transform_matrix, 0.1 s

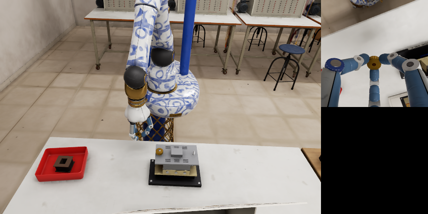R 386 -154 103, -1 1 -100, 88 47 0, 20, tips 0 -19 146, 15 9 146, -16 9 146. Base. Camera 1026 -203 703, -79 16 -59, 18 98 3
matrix: -0.472 0.881 -0.009 0.386 0.881 0.472 0.008 -0.154 0.011 -0.005 -1.000 0.103; gripper: 0.020; thumb: 0.000 -0.019 0.146; index: 0.015 0.009 0.146; middle: -0.016 0.009 0.146
base: 0.000 0.000 0.000

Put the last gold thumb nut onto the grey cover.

matrix: -0.806 0.592 -0.004 0.403 0.592 0.806 0.012 -0.133 0.010 0.008 -1.000 0.131; gripper: 0.005; thumb: 0.000 -0.004 0.139; index: -0.003 -0.002 0.135; middle: 0.002 -0.001 0.135
